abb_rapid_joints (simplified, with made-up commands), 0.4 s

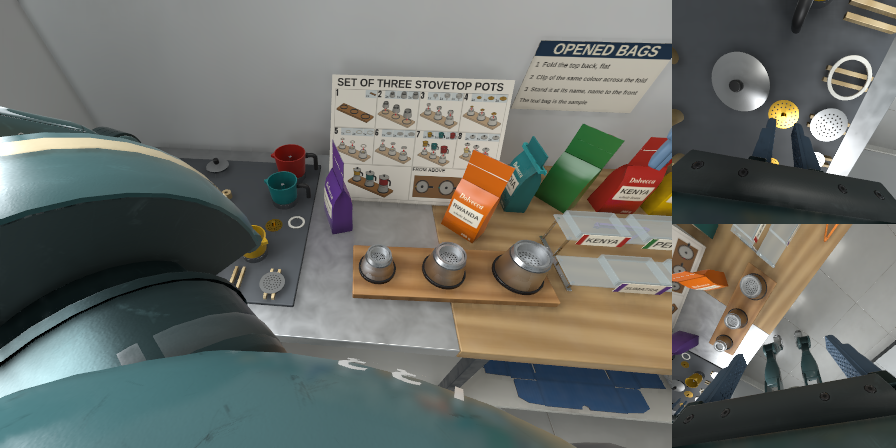R joints 121 17 -99 77 -62 97 -121, 478 -54 376, 0 0 -100, 0 -100 0, 110. L joints 58 123 -101 107 -82 49 -70, 131 601 62, 2 0 -100, -76 -65 -2, 23. Torso joints 390. Base. Head 45 47. Camera 86 56 537, 48 48 -73, 71 -71 0
T_ROB_R: MoveAbsJ [120.7,17.0,-98.8,76.8,-61.6,97.3,-120.6], v10, fine, tool0;
T_ROB_R: g_MoveTo 110.0;
T_ROB_L: MoveAbsJ [58.5,123.1,-100.5,106.8,-82.1,48.9,-70.3], v10, fine, tool0;
T_ROB_L: g_MoveTo 22.6;
Set_torso [389.7];
Set_base [0.0,0.0,0.0];
Set_head [45.0,46.9];

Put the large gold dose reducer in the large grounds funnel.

T_ROB_R: MoveAbsJ [120.7,16.9,-98.8,76.6,-61.6,97.4,-120.6], v10, fine, tool0;
T_ROB_L: MoveAbsJ [58.3,121.2,-102.5,105.9,-82.8,46.6,-69.5], v40, fine, tool0;
Set_base [-0.1,0.1,0.0];
